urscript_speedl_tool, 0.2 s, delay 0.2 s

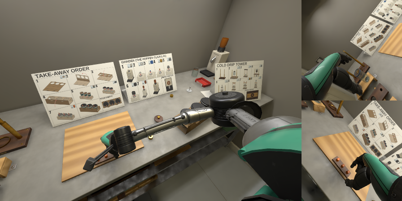R -147 502 255, 1 100 0, -71 0 70, 25, tips 15 19 125, 16 74 126, 6 43 75, -10 40 66, -21 40 60. L -534 329 80, -23 88 41, 6 43 -90, 96, tips 15 10 124, 21 -104 125, 4 -104 125, -12 -105 122, -28 -102 104. Base. Head -26 36. Camera 574, 2 64 77, 100 -4 0

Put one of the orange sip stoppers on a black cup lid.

speedl(in_tool([-0.002, 0.008, 0.071, 0.00, 0.00, 0.00]), a=5) # right
rq_move(227) # right
set_thumb([0.005, 0.034, -0.010]) # right
set_index([0.009, -0.034, -0.010]) # right
set_middle([0.001, -0.002, -0.009]) # right
set_ring([0.004, 0.000, -0.008]) # right
set_little([0.000, 0.000, 0.000]) # right
speedl(in_tool([0.000, 0.000, 0.000, 0.00, 0.00, 0.00]), a=5) # left
rq_move(0) # left
set_thumb([0.000, 0.000, 0.000]) # left
set_index([0.000, 0.000, 0.000]) # left
set_middle([0.000, 0.000, 0.000]) # left
set_ring([0.000, 0.000, 0.000]) # left
set_little([0.000, 0.000, 0.000]) # left
set_base([0.000, 0.000, 0.00])
set_head([0.00, 0.00])
